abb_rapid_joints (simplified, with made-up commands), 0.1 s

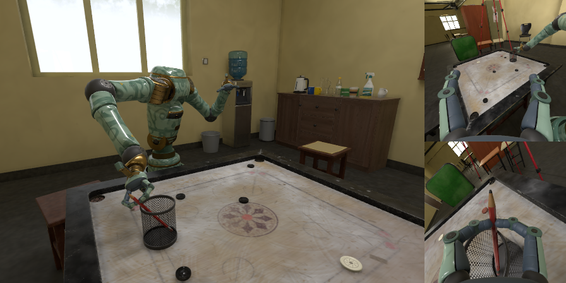R joints 75 104 -109 88 -19 -39 -101, 274 -669 776, 51 -80 -31, -81 -33 -49, 2, tips 0 -8 84, 0 5 84. L joints 31 41 1 138 -73 60 -122, 327 69 983, 20 -98 -7, -96 -19 -19, 83, tips 0 50 96, 0 -49 97. Torso joints 224. Camera 547 -1067 1043, -25 93 -27, 97 25 -1
T_ROB_R: MoveAbsJ [74.8,104.2,-109.5,87.5,-18.7,-39.1,-100.7], v10, fine, tool0;
T_ROB_R: g_MoveTo 1.9;
T_ROB_R: Set_thumb [0.0,-8.1,84.3];
T_ROB_R: Set_index [0.0,4.7,84.3];
T_ROB_L: MoveAbsJ [31.4,41.2,0.7,138.0,-73.4,59.9,-121.9], v10, fine, tool0;
T_ROB_L: g_MoveTo 83.2;
T_ROB_L: Set_thumb [0.0,49.7,96.4];
T_ROB_L: Set_index [0.0,-49.4,96.7];
Set_torso [223.8];

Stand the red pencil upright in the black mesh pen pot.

T_ROB_R: MoveAbsJ [74.6,102.9,-110.6,86.6,-19.4,-39.6,-99.1], v60, fine, tool0;
T_ROB_R: g_MoveTo 0.0;
T_ROB_R: Set_thumb [0.0,2.4,77.0];
T_ROB_R: Set_index [0.0,-11.6,69.3];
T_ROB_L: MoveAbsJ [31.5,41.2,0.6,137.9,-73.5,59.9,-121.9], v10, fine, tool0;
